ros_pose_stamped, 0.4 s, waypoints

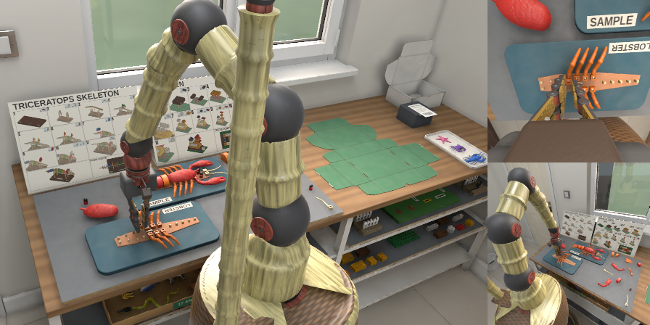R 486 54 71, 0 0 -100, -27 -96 0, 12. Base. Camera -407 604 1000, 56 -61 -56, -69 -72 9
pose: {position: {x: 0.4860, y: 0.0542, z: 0.0708}, orientation: {x: 0.991, y: -0.134, z: 0.000, w: 0.000}}
gripper: {position: 0.0120}
base: {forward: 0.0000, left: 0.0000, turn_left: 0.000}

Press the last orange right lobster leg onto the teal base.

pose: {position: {x: 0.4866, y: 0.0537, z: 0.0619}, orientation: {x: 0.991, y: -0.134, z: 0.000, w: 0.000}}
gripper: {position: 0.0000}
base: {forward: 0.0002, left: 0.0001, turn_left: 0.000}
